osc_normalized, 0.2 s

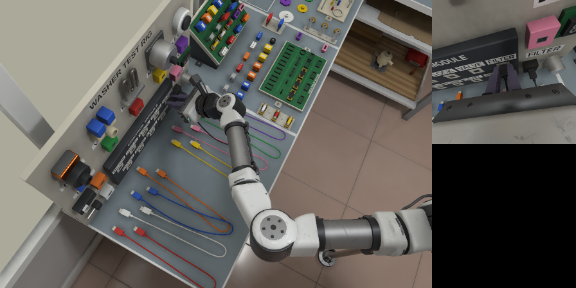R 951 106 139, 79 22 -58, 26 -96 0, 16. Camera 544 465 1095, 21 -34 -92, -72 -69 9

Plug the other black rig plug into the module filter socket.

[0.001, 0.000, 0.000, 0.000, 0.000, 0.000, 0.53]
